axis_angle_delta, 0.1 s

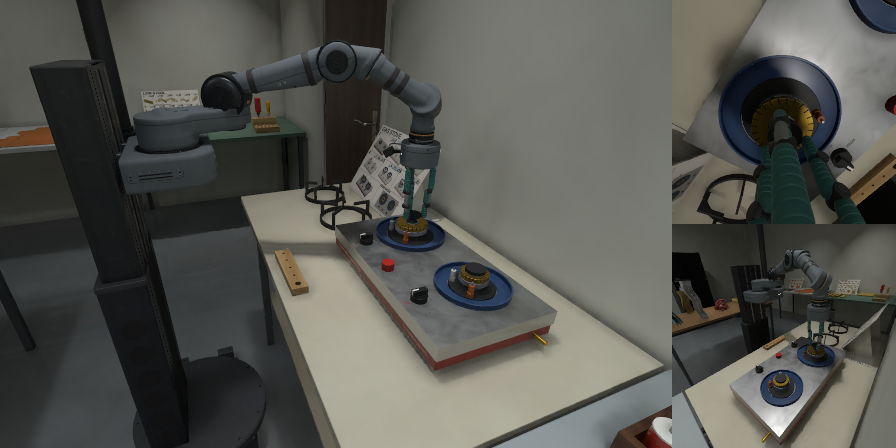R 665 -170 152, 0 0 -100, -19 -98 0, 43. Base. Camera 107 -973 588, 33 83 -45, 93 -37 1

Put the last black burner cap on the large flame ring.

position: -0.1 0.1 -0.1; rotation: -0.03 -0.03 1.00 0.3; gripper: 3.4
base: 0.0 0.0 0.0
